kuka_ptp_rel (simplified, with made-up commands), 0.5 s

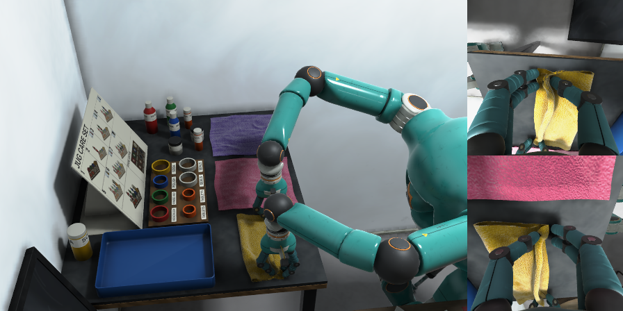R joints 137 53 -104 88 -67 74 62, 559 -94 21, -4 1 -100, -100 7 4, 18, tips 0 -18 146, 12 17 147, -12 17 147. L joints 126 53 -87 81 -77 84 51, 590 111 20, -3 -1 -100, 100 -7 -2, 16, tips 0 17 144, 12 -17 146, -12 -17 146. Torso joints 306. Base. Camera 828 978 1110, -12 -78 -61, -99 17 -3

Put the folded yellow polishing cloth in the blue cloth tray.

R: PTP_REL {A1 2.50, A2 0.72, A3 0.85, A4 0.01, A5 -0.30, A6 1.80, A7 0.33}
R: GRIP(41.2)
R: SET_thumb({thumb_x 0.0, thumb_y -10.0, thumb_z -0.1})
R: SET_index({index_x 0.0, index_y 8.8, index_z 0.0})
R: SET_middle({middle_x 0.0, middle_y 9.1, middle_z 0.0})
L: PTP_REL {A1 2.43, A2 -0.31, A3 0.87, A4 -1.34, A5 0.28, A6 2.23, A7 -0.24}
L: GRIP(39.3)
L: SET_thumb({thumb_x 0.0, thumb_y 10.9, thumb_z 0.6})
L: SET_index({index_x 0.0, index_y -10.8, index_z 1.2})
L: SET_middle({middle_x 0.0, middle_y -11.2, middle_z 1.1})
